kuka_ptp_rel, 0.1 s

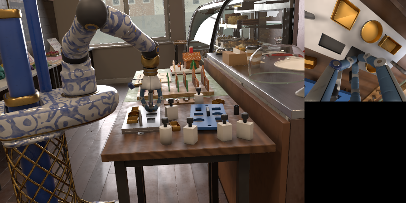R joints -84 -65 -103 137 -75 61 -29, 314 -142 54, -2 10 -99, 46 88 8, 10, tips 0 -4 147, 13 8 147, -17 10 147. Torso joints 550. Base. Camera -184 -1176 411, 42 86 -27, 89 -46 -7

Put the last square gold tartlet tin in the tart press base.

PTP_REL {A1 0.07, A2 0.07, A3 0.15, A4 0.01, A5 0.15, A6 0.06, A7 -0.06}
GRIP(4.6)
SET_thumb({thumb_x 0.0, thumb_y -4.5, thumb_z 0.0})
SET_middle({middle_x 1.6, middle_y -0.9, middle_z 0.1})
